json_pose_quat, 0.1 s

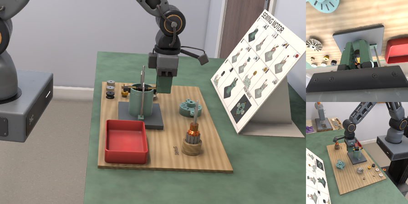R 505 103 905, 0 0 -100, 13 -99 0, 12. Base. Camera 505 -1205 1409, -2 92 -39, 99 5 8
{"arm": {"position": [0.505, 0.103, 0.905], "rotation": [0.001, -0.998, -0.064, 0.002], "gripper": 0.012}, "base": [0.000, 0.000, 0.000]}

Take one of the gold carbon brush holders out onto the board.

{"arm": {"position": [0.505, 0.103, 0.914], "gripper": 0.000}}
